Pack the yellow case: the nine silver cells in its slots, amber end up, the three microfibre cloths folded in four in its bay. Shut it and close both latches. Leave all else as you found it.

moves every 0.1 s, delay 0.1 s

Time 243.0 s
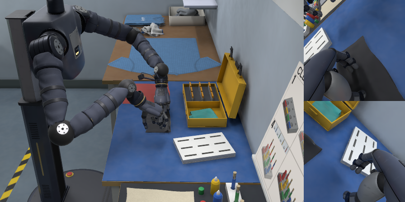C529 R502706577501600501600499509047t515516625i524578626m507578626r490540566l479539560e418676522 L509729636500600501503499600048t515485624i524421625m506422625r490459566l479461559e477656726

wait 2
L500500500
L500502500
L500504500
L500505500
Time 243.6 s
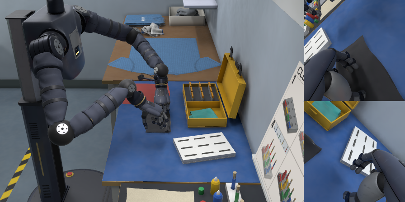C529 R502706577500600501600499509047t515516625i524578626m507578626r490540566l479539560e418676522 L509729636500600501503499600048t515485624i524421625m506422625r490459566l479461559e477657726

L500504500
L500504500
L500504500
L500505501
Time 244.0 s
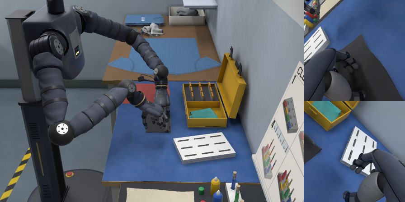C529 R502706577501600501600499509047t515516625i524578626m507578626r490540566l479539560e418676522 L509730636500600500503500600048t515485624i524422625m506422625r490459566l479461559e477657726

R500500499 L500505501t500500501m500499501
hold
Li500500501m501498501
hold
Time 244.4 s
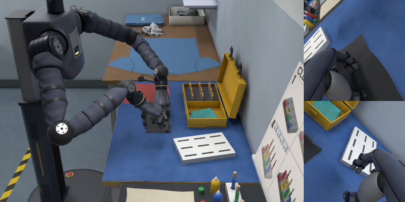C529 R501706577501600501600499509047t515516625i524578626m507578626r490540566l479539560e418676521 L509730635501600500503500600048t515485625i524422625m506423625r490459566l479461559e477657726

hold
Lt499499500
Li499499500
Lm500498501
hold
L500505501t500494500i500505500m500505500
hold
Li500505500m500505500
L500504502t500494500i500506500m500505500
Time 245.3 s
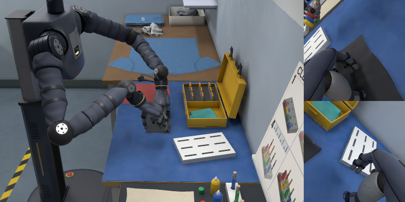C529 R501706577501600501600499509047t515516625i524578626m507578626r490540566l479539560e418676521 L509730635501600500503500600044t515484625i524424626m507426625r490459566l479461559e477657726

Li500506500m500505500
Lt500494500i500506500m500505500
L499505501t500493500i500507500m500505500
Lt500493499i500507499m500505500
